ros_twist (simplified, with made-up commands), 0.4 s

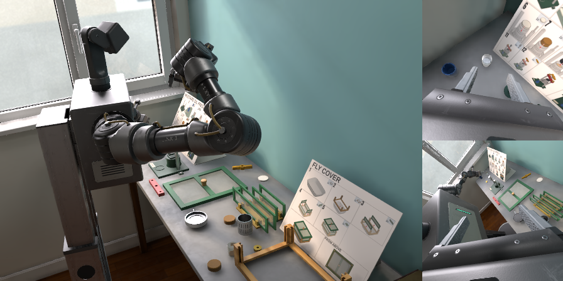R 322 -100 616, -4 79 -61, 91 -23 -35, 110. L 232 849 137, 50 48 -72, 69 -72 0, 64. Base. Camera 100 -1361 1002, 20 89 -41, 97 -25 -7

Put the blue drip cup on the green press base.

right_twist: {linear: {x: 0.000, y: 0.000, z: 0.000}, angular: {x: 0.00, y: 0.00, z: 0.00}}
right_gripper: {position: 0.110}
left_twist: {linear: {x: -0.121, y: 0.114, z: -0.084}, angular: {x: 0.02, y: 0.00, z: 0.65}}
left_gripper: {position: 0.064}
cmd_vel: {linear: {x: 0.000, y: 0.000}, angular: {z: 0.000}}
